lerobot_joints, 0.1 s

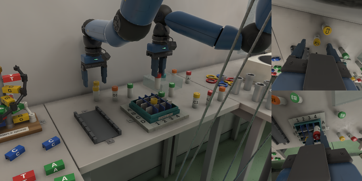R joints -31 7 98 0 -105 31, 420 -14 151, 0 0 -100, 0 -100 0, 25. L joints -3 27 58 0 -85 2, 592 193 91, 0 0 -100, -1 -100 0, 75. Torso joints 819. Base. Camera -217 525 452, 75 -51 -42, -55 -84 3
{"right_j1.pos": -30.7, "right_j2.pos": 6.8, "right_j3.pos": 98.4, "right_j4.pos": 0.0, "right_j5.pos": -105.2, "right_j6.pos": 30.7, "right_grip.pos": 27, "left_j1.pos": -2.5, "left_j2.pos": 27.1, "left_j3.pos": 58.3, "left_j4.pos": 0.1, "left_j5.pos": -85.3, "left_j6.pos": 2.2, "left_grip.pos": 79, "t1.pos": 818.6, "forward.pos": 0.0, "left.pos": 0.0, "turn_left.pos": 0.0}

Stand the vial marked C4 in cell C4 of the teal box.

{"right_j1.pos": -30.7, "right_j2.pos": 6.7, "right_j3.pos": 97.9, "right_j4.pos": 0.0, "right_j5.pos": -104.5, "right_j6.pos": 30.7, "right_grip.pos": 1, "left_j1.pos": -2.6, "left_j2.pos": 27.0, "left_j3.pos": 57.7, "left_j4.pos": 0.0, "left_j5.pos": -84.6, "left_j6.pos": 2.3, "left_grip.pos": 79, "t1.pos": 818.5, "forward.pos": 0.0, "left.pos": 0.1, "turn_left.pos": 0.0}
